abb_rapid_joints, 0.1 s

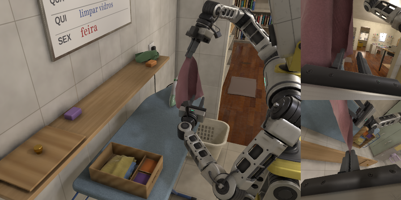R joints 129 43 -94 106 -63 73 -161, 423 -76 1286, 32 42 -85, -74 67 6, 2. L joints 28 26 -49 102 136 -43 -93, 368 -75 1077, -7 -97 21, -100 6 -6, 34. Torso joints 484. Base. Camera 236 941 1653, 30 -81 -50, -94 -33 -2
T_ROB_R: MoveAbsJ [129.3,43.1,-93.9,105.9,-62.7,72.5,-161.0], vmax, fine, tool0;
T_ROB_R: g_MoveTo 1.8;
T_ROB_L: MoveAbsJ [27.8,26.2,-49.5,101.5,135.9,-43.4,-92.8], vmax, fine, tool0;
T_ROB_L: g_MoveTo 33.8;
Set_torso [484.1];
Set_base [0.0,0.0,0.0];

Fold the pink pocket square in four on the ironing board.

T_ROB_R: g_MoveTo 3.4;
T_ROB_L: MoveAbsJ [28.2,25.5,-50.0,101.6,135.2,-42.5,-92.2], vmax, fine, tool0;
